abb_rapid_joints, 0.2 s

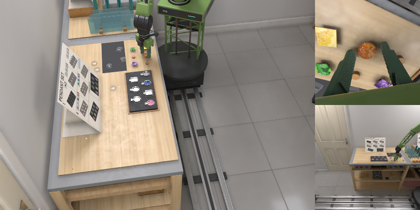R joints -1 35 120 0 24 26, 727 15 20, 0 0 -100, 41 91 0, 50. Torso joints 603. Base. Camera 2161 704 1359, -61 -26 -75, -37 93 -3
MoveAbsJ [-1.3,35.1,120.5,0.2,24.4,25.5], vmax, fine, tool0;
g_MoveTo 49.7;
Set_torso [603.2];
Set_base [0.0,0.0,0.0];

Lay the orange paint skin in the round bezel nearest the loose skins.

MoveAbsJ [-1.3,35.2,120.5,0.2,24.3,25.5], vmax, fine, tool0;
g_MoveTo 31.7;
